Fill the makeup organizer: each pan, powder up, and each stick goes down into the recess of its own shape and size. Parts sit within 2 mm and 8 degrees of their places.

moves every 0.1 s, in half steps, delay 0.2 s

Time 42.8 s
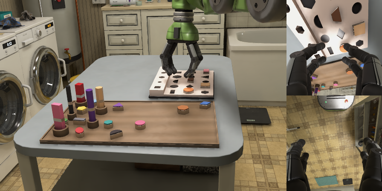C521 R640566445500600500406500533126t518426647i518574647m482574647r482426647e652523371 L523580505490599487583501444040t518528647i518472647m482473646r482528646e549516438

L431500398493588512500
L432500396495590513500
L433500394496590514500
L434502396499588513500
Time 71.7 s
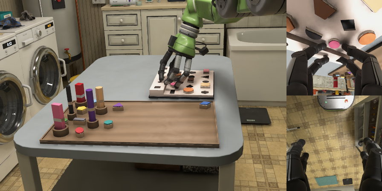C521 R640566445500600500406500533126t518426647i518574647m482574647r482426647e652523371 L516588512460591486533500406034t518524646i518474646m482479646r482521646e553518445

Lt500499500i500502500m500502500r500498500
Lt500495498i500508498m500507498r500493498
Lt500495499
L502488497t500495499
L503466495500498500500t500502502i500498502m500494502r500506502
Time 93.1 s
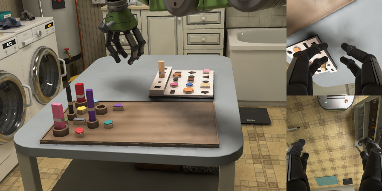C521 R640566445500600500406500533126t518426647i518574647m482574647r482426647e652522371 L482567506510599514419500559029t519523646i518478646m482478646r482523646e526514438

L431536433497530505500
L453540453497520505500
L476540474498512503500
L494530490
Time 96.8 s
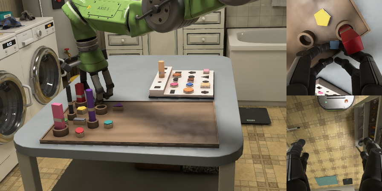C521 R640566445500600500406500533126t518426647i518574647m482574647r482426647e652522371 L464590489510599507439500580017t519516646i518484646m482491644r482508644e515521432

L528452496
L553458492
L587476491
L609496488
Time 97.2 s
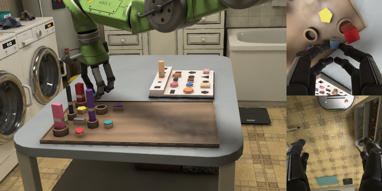C521 R640566445500600500406500533126t518426647i518574647m482574647r482426647e652522371 L466584488509599508439500579017t519516646i518484646m482491644r482507644e517521431

L609516488
L594526491499502497500
L561534495
L533532496
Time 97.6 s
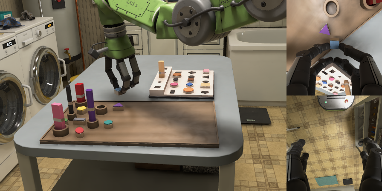C521 R640566445500600500406500533126t518426647i518574647m482574647r482426647e652522371 L483582487509599508439499579017t519516646i518484646m482491644r482507644e531528424

L514526497
L507518497
L502510497
L501504498
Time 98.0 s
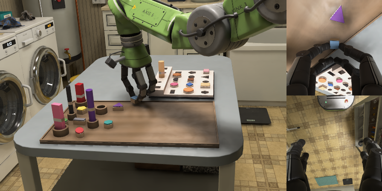C521 R640566445500600500406500533126t518426647i518574647m482574647r482426647e652522371 L494589486510599507440500580017t519516646i518484646m482491644r482507644e537531421

hold
hold
hold
Lt500496499i500506498
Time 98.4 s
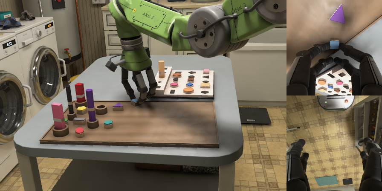C521 R640566445500600500406500533126t518426647i518574647m482574647r482426647e652522371 L494590486510599507440500580017t519516646i518484646m482491644r482507644e537532421

Lt500499500i500502500
L502498497t500501500i500499500m500499500r500501500
Lt500501500i500499500m500498500r500502500
Lt500502500i500498500m500497500r500503500
Lt500502500i500497500m500497500r500503500
Lt500505500i500495500m500492501r500508501
Lt500503500i500496500m500491502r500510502
Lt500502500m500492502r500510502
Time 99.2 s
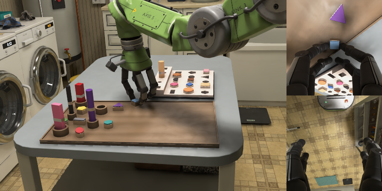C521 R640566445500600500406500533126t518426647i518574647m482574647r482426647e652522371 L495591486510599507440500580023t519520647i518480647m482488644r482510644e537532421

Lm500495502r500507502
Lm500497501
Lr500502501
Lm500498500
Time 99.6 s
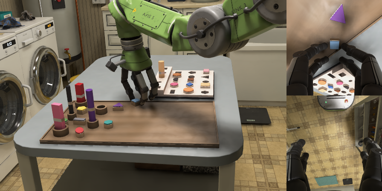C521 R640566445500600500406500533126t518426647i518574647m482574647r482426647e652522371 L495590486510599507440500580029t519522647i518477647m482479647r482522646e537532421

Lr500501500
L501494498
L501476498500498500500
L501458498501494498500
L498446499505482496500
L497446498509464493500
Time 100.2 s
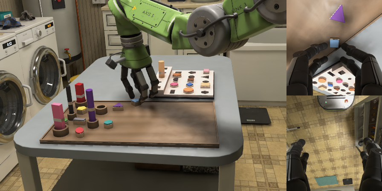C521 R640566445500600500406500533126t518426647i518574647m482574647r482426647e652522371 L494588486510599508439500579029t519522647i518477647m482477647r482522647e537531421

L492460498513444489500
L489476498518430485500
L489488496523420486500
L490494494525416489500
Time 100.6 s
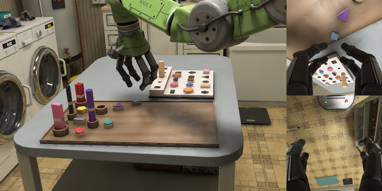C521 R640566445500600500406500533126t518426647i518574647m482574647r482426647e652522371 L493579487512598518418499557029t519522647i518477647m482477647r482523647e537529419

L491500492527416493500
Re500498500 L492502493529418499500e554538444
L496508491524426503500
L498514492520438505500
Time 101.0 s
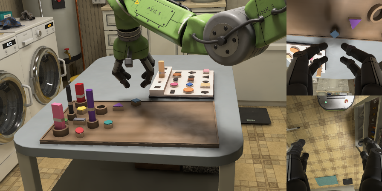C521 R640566445500600500406500533126t518426647i518574647m482574647r482426647e652522371 L491578487500592540400500501029t519522647i518477647m482477647r482523647e543533409

L499520495516456505500
L499526495510472503500
L499518497503486502500
hold
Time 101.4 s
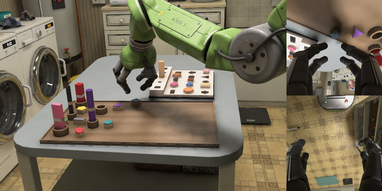C521 R640566445500600500406500533126t518426647i518574647m482574647r482426647e652521371 L489580486481586548407500464029t519522647i518477647m482477647r482523647e553538400

hold
hold
L502508497502498501500
L502518497
L502518497500498500500
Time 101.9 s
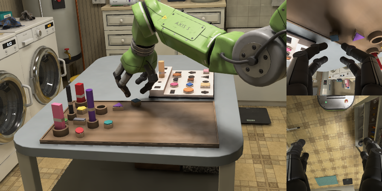C521 R640566445500600500406500533126t518426647i518574647m482574647r482426647e652522371 L489583486478585548409500458029t519522647i518477647m482477647r482523647e554539399

L501512498
L501510498
L501512498
L501510498
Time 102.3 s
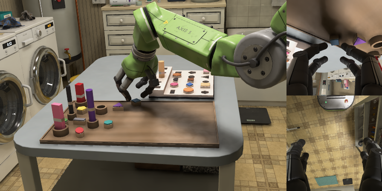C521 R640566445500600500406500533126t518426647i518574647m482574647r482426647e652522371 L489586486477585548410500457029t519522647i518477647m482477647r482523647e554540398

L501506498
hold
hold
hold
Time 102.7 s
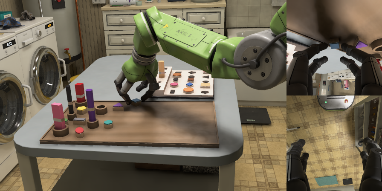C521 R640566445500600500406500533126t518426647i518574647m482574647r482426647e652522371 L489589486477585548410500457029t519522647i518477647m482477647r482523647e555541398

Lt500495500i500506500m500506500r500494500
Li500510500m500511500r500490500
Lt500495500i500505500m500505500r500495500
Lt500495500i500505500m500505500r500495500
Lt500496499i500504499m500503499r500497499
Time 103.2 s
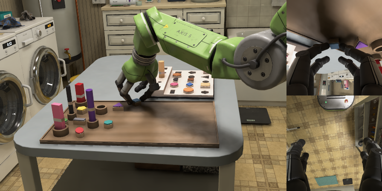C521 R640566445500600500406500533126t518426647i518574647m482574647r482426647e652522371 L489589486477585548410500457020t519519647i518483647m482483647r482516647e555541398

Lt500495497i500509496m500507497r500493497
L501490498i500509496
L504472500500498500500t500493498i500510497m500506498r500494498
L514448511500490500500
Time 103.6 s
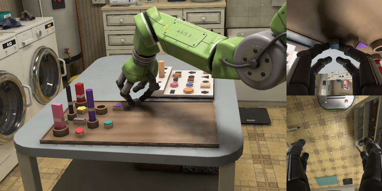C521 R640566445500600500406500533126t518426647i518574647m482574647r482426647e652522371 L489589486477585548410500457017t519517647i518484646m482489645r482511645e555541398

L529428526500482500500
L546424548500476500500
L559432568500474500500
L566448584500474500500
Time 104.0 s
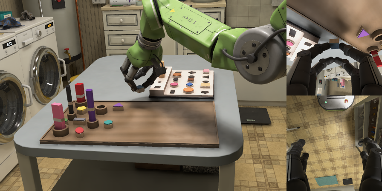C521 R640566445500600500406500533126t518426647i518574647m482574647r482426647e652521371 L493578490473585545414500449017t519517647i518484647m482493644r482507644e555539399

L569462595500476500500
L569476599501474498500
L569486599501466498500
L564500599501456498500
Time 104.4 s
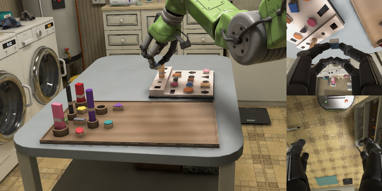C521 R640566445500600500406500533126t518426647i518574647m482574647r482426647e652522371 L506568508464585539425499434017t519517647i518484647m482493644r482507644e553534410

L559514600500450500500
L550530600502456501500
L538546597503468499500
L524556584503480499500
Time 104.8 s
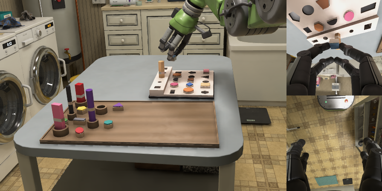C521 R640566445500600500406500533126t518426647i518574647m482574647r482426647e652522371 L519570529454585526450499414017t519517647i518484647m482493644r482507644e555526433

L515554569503490499500
L508546549503496499500
L505536531
L503524514
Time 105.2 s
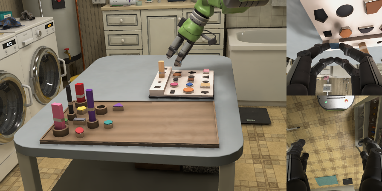C521 R640566445500600500406500533126t518426647i518574647m482574647r482426647e652522370 L523581546450585519462499408017t519517647i518484647m482493644r482507644e558515456

L501512503
L499502497501500498500
hold
hold
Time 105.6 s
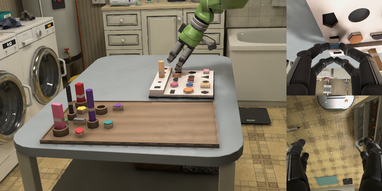C521 R640566445500600500406500533126t518426647i518574647m482574647r482426647e652522370 L524585550450585520462500408017t519517647i518484647m482493644r482507644e558510463

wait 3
L500496496
hold
hold
L500496496
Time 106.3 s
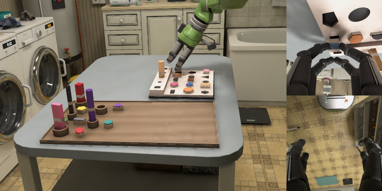C521 R640566445500600500406500533126t518426647i518574647m482574647r482426647e652521370 L524585550451585520462500407017t519517647i518484647m482493644r482507644e558510463

hold
L500498496501500503500
L503500495506496513500
L506504494511492525500
L509508493509494524500
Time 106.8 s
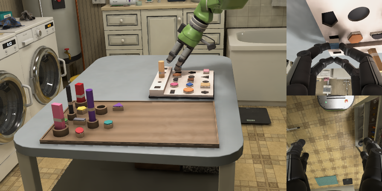C521 R640566445500600500406500533126t518426647i518574647m482574647r482426647e652521370 L523585550450585520462500407017t519517647i518484647m482493644r482507644e558510463

L508506495507498516500
L506502494
L506500494
L502498497497500493500
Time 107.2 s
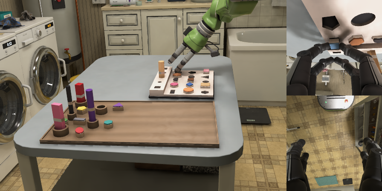C521 R640566445500600500406500533126t518426647i518574647m482574647r482426647e652521370 L524587549438575523466500406017t519517647i518484647m482493644r482507644e562513462

L497500498495500485500
L493500500492500479500
L492500498493500477500
L495498497495500485500
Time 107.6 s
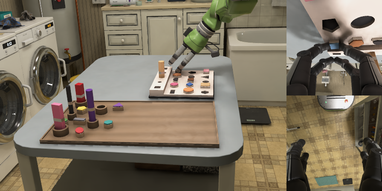C521 R640566445500600500406500533126t518426647i518574647m482574647r482426647e652521370 L524587550441578522466500406017t519517647i518484647m482493644r482507644e561511463

hold
hold
hold
Lt500497499i500505499
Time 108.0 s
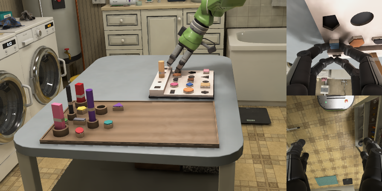C521 R640566445500600500406500533126t518426647i518574647m482574647r482426647e652521370 L523588550450585518466500406017t519517647i518484647m482493644r482507644e558507466

Lt500499500i500501500m500501500r500499500
Lt500501500i500499500m500499500r500501500
Lt500502500i500498500m500498500r500502500
Lt500502500i500498500m500497500r500503500
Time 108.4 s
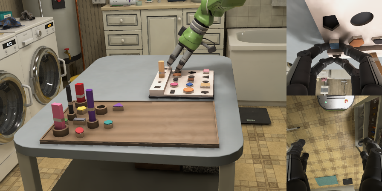C521 R640566445500600500406500533126t518426647i518574647m482574647r482426647e652521370 L524588550450585518466500406018t519517647i518483647m482493644r482507644e558507466

Lt500503500i500497500m500496500r500504500
Lt500505499i500494499m500491501r500509501
Lm500491502r500510502
Lt500504500i500495500m500492502r500508502
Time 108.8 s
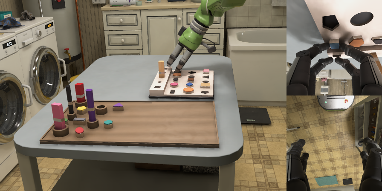C521 R640566445500600500406500533126t518426647i518574647m482574647r482426647e652521370 L523588550450585518466500406021t519519647i518482647m482490644r482510644e558507466

Lt500501500i500499500
Lt500499500i500501500m500497501r500503501
Lt500497499i500503499m500502499r500498499
Lt500497499i500505499m500504499r500496499
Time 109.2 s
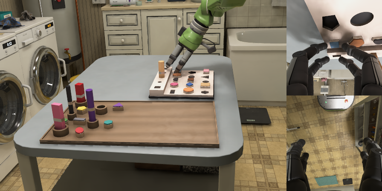C521 R640566445500600500406500533126t518426647i518574647m482574647r482426647e652521370 L523588550450585518466500406031t519524646i518477646m482480646r482520646e558507466

hold
L500486496t500499500
L498468492t500500501i500498501m500496501r500504501e499516483
L489446479501500498500
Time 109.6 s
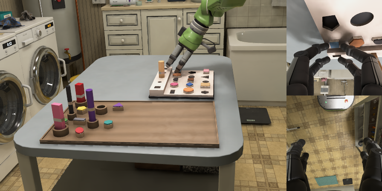C521 R640566445500600500406500533126t518426647i518574647m482574647r482426647e652521370 L523588550450585518466500406024t519521646i518481645m482483645r482517645e558507466

L476424462
L460412441498500499500
L448408427498500499500
L440420417
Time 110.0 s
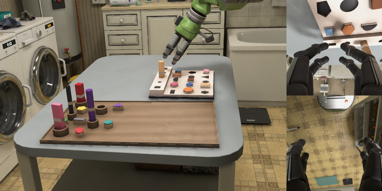C521 R640566445500600500406500533126t518426647i518574647m482574647r482426647e652521370 L520576545451585519465501406026t519521646i518479646m482480646r482520646e557513458

L432430411498500499500
L428446406
L426458402
L424472397497500501500e479524434
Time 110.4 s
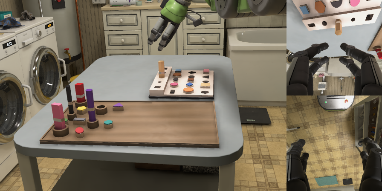C521 R640566445500600500406500533126t518426647i518574647m482574647r482426647e652521370 L507560528452586519464501407026t519521646i518479646m482479646r482521646e552518443

L421480395e481526435
L419488393497500498500e481522438
L420492396e483516443
L420496396498500496500e483512446
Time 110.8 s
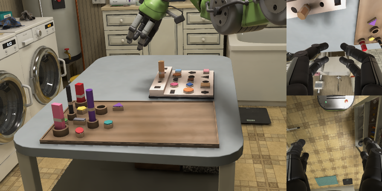C521 R640566445500600500406500533126t518426647i518574647m482574647r482426647e652521371 L492555507453586519464501407026t519521646i518479646m482479646r482521646e548523428

L420498396496502495500e482510452
L420500396496502495500e481508458
L419506398496502495500e480508463
Re500498500 L421514399498502496500e480510467
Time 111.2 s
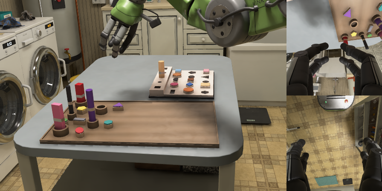C521 R640566445500600500406500533126t518426647i518574647m482574647r482426647e652521371 L475554486456588519462501407026t519521646i518479646m482479646r482521646e545526416

L421520399498502496500
L425526399498502496500
L427530400
L433534409498500499500
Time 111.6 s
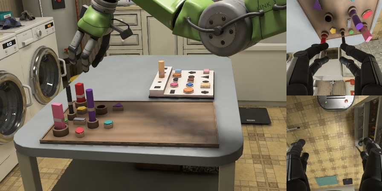C521 R640566445500600500406500533126t518426647i518574647m482574647r482426647e652521371 L458558466460590518460501408026t519521646i518479646m482479646r482521646e540528409

L444532422498500499500
L458528442
L472524460
L486516477
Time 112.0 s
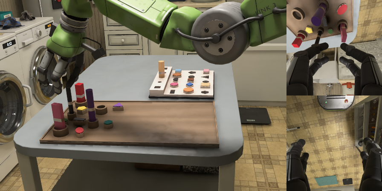C521 R640566445500600500406500533126t518426647i518574647m482574647r482426647e652521371 L445565448462591518460501409026t519521646i518479646m482479646r482521646e536530404

L494506490
hold
hold
hold
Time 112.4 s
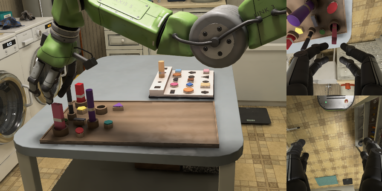C521 R640566445500600500406500533126t518426647i518574647m482574647r482426647e652521371 L442568444461590517460500408026t519521646i518479646m482479646r482521646e534531403

hold
hold
hold
L503500499
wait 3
L501504498500502500500t500499500i500501500m500501500r500499500
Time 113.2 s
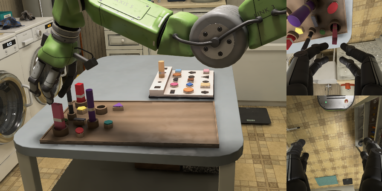C521 R640566445500600500406500533126t518426647i518574647m482574647r482426647e652521371 L442568444461590517460500408026t519521646i518479646m482479646r482521646e535531403

L501510498500504500500t500496498i500506498m500506498r500494498
L501516498t500498500i500502500m500501500r500499500
L501518498t500499500i500502500m500502500r500498500
L501518498t500497500i500505499m500505499r500495499
L502516497t500501500i500500501m500500501r500500501
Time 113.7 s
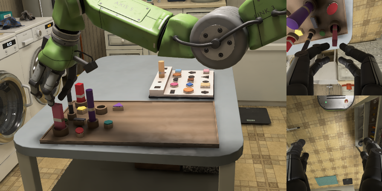C521 R640566445500600500406500533126t518426647i518574647m482574647r482426647e652521371 L442571445461591518458500409020t519518645i518482645m482482645r482518645e535532403

L502512497t500497499i500504499m500504499r500496499
L501508498t500501501i500498501m500498501r500502501
Lm500498501
L501500498i500497501
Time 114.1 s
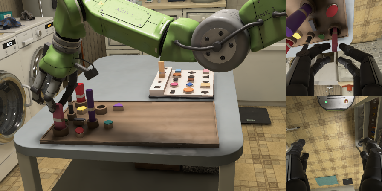C521 R640566445500600500406500533126t518426647i518574647m482574647r482426647e652521371 L442574445461591518458500409018t519518646i518484646m482484646r482516646e535533402

hold
hold
Lt500495500i500505500m500505500r500496500
Li500505500
Lt500494500i500505500m500506500r500495500
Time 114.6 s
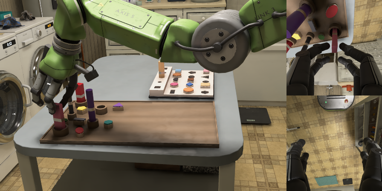C521 R640566445500600500406500533126t518426647i518574647m482574647r482426647e652521371 L442575445461590518458500409020t519518647i518482647m482482647r482517646e535533402

Lt500495500i500505500m500506500r500495500
Lt500494500i500505500m500505500r500495500
Lt500500499i500500499m500506499r500495500
Li500500499m500506500r500495500
